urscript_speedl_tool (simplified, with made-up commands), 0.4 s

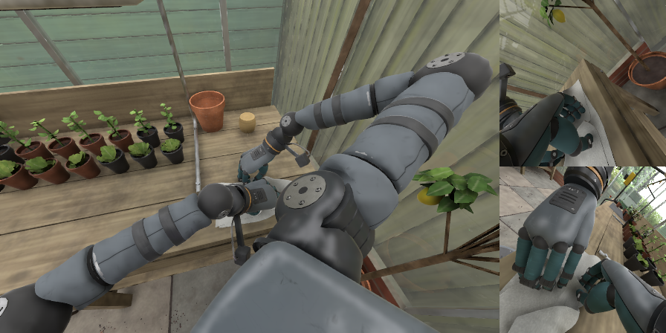R 11 452 311, -2 100 0, -95 -2 -32, 0, tips 17 45 121, 21 60 125, 5 58 125, -12 55 121, -28 56 109. L 30 451 222, -7 95 31, -95 4 -32, 42, tips 15 -24 124, 21 -84 125, 5 -78 125, -12 -78 122, -28 -79 110. Camera 467, 0 77 64, 100 0 0

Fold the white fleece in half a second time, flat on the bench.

right: speedl(in_tool([0.000, 0.000, 0.000, 0.00, 0.00, 0.00]), a=5)
right: rq_move(255)
right: set_thumb([0.000, 0.000, 0.000])
right: set_index([0.000, 0.000, 0.000])
right: set_middle([0.000, 0.000, 0.000])
right: set_ring([0.000, 0.000, 0.000])
right: set_little([0.000, 0.000, 0.000])
left: speedl(in_tool([0.001, -0.009, -0.001, 0.02, -0.01, 0.00]), a=5)
left: rq_move(147)
left: set_thumb([-0.001, 0.008, -0.001])
left: set_index([0.000, 0.000, 0.000])
left: set_middle([0.000, 0.003, 0.001])
left: set_ring([0.000, 0.006, 0.000])
left: set_little([0.000, 0.006, 0.000])
